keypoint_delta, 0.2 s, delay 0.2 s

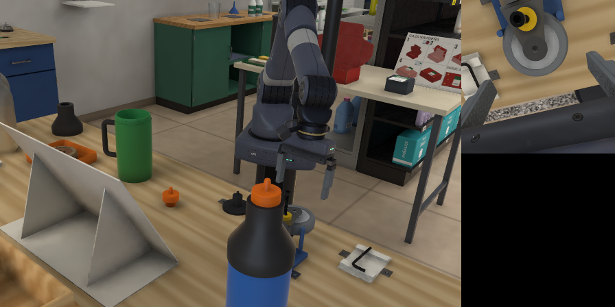R 191 486 947, -6 100 -8, -78 1 63, 110. Base. Camera 1438, 2 40 92, 100 -5 0

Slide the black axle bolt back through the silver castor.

R498493496480501541529499471 B500500500
